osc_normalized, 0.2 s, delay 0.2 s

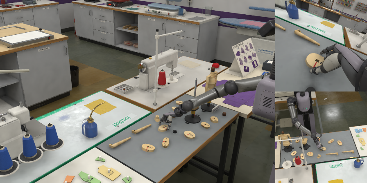R 611 168 782, 3 53 -85, 100 -6 0, 39, tips 12 4 106, 13 74 106, 5 37 62, -9 34 55. Base. Camera -324 1479 1795, 60 -67 -43, -75 -66 0

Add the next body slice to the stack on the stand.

[-0.002, -0.003, -0.002, 0.002, 0.002, 0.004, 0.17, 0.001, 0.022, 0.004, 0.001, -0.045, 0.001, 0.000, 0.000, 0.000, 0.000, 0.000, 0.000, 0.000, 0.000, 0.000]
